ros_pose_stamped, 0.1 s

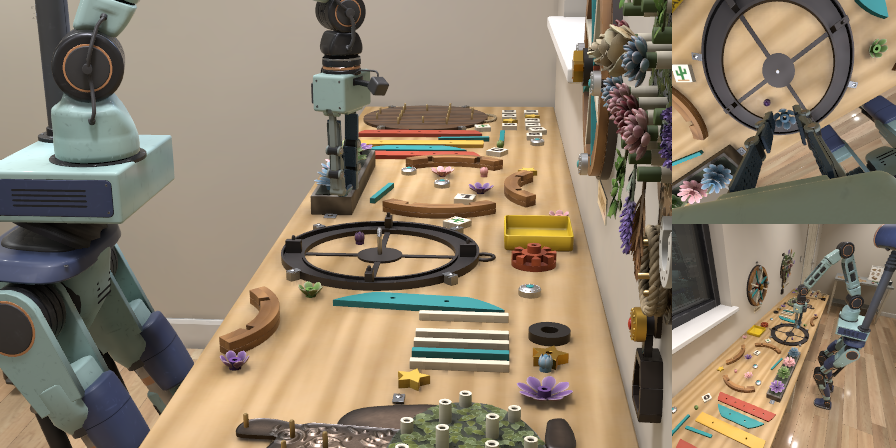R 394 170 926, 0 -1 -100, -34 -94 1, 34. Base. Camera 650 -1540 1368, -15 95 -29, 99 15 -3
pose: {position: {x: 0.3937, y: 0.1697, z: 0.9258}, orientation: {x: 0.985, y: -0.175, z: 0.000, w: 0.003}}
gripper: {position: 0.0336}
base: {forward: 0.0000, left: 0.0000, turn_left: 0.000}

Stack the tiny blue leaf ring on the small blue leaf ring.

pose: {position: {x: 0.3874, y: 0.2212, z: 0.9318}, orientation: {x: 0.982, y: -0.188, z: 0.000, w: 0.003}}
gripper: {position: 0.0320}
base: {forward: 0.0000, left: -0.0002, turn_left: 0.000}
